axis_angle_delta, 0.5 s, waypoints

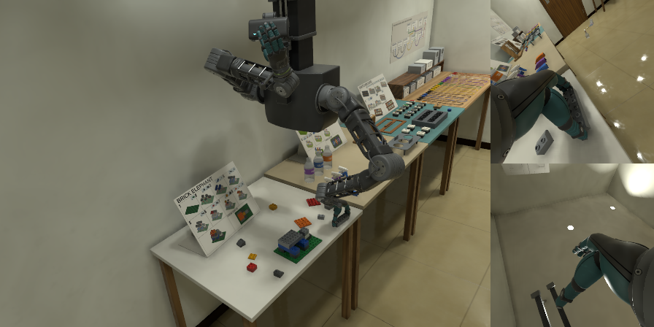R 396 159 1701, 11 -41 91, 63 73 25, 96, tips 15 -12 123, 21 106 124, 4 106 125, -13 107 122. L 23 237 777, -1 0 -100, 100 -8 -1, 91, tips 15 6 124, 24 -100 125, 7 -100 126, -10 -42 57. Base. Camera 1350 999 1862, -62 -64 -44, -68 73 -11

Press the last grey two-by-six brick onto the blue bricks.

right position: 0.0 0.0 0.0; rotation: 0.30 -0.02 0.95 0.5; thumb: 0.0 0.0 0.0
left position: 5.6 -0.5 5.4; rotation: 0.33 -0.60 0.73 0.7; gripper: 7.7; thumb: 0.0 -2.1 0.2; index: -0.1 1.2 0.2; middle: 0.0 1.1 0.1; ring: 0.0 -0.1 -0.2
base: 0.0 0.0 0.0
